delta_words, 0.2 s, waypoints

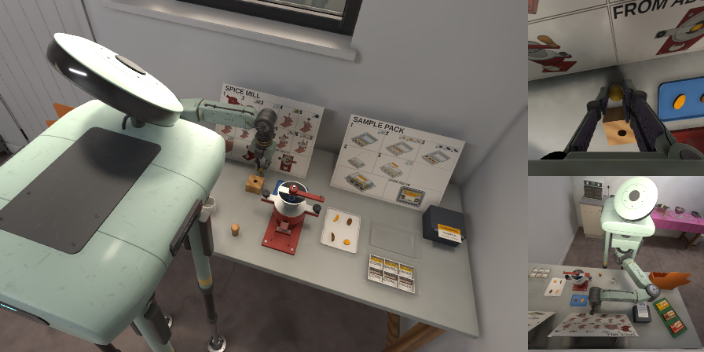R 61 964 907, 0 100 0, 89 0 -46, 22. Base. Camera 1004, 5 74 67, 100 -7 0

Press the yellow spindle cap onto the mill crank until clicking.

R right 6 up 45 near 15 cw 3 close 9 B500500500
